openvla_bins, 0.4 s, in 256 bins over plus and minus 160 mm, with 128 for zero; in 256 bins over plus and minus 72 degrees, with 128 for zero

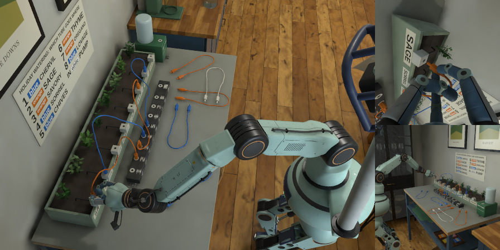R -318 243 1213, -84 4 54, -39 -73 -56, 16, tips 0 27 102, 10 2 144, -11 1 144. Base. Camera 2072, 1 -64 -77

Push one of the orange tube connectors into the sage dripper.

126 131 133 134 128 128 2 128 128 128 128 128 128 128 128 128 128 128 128
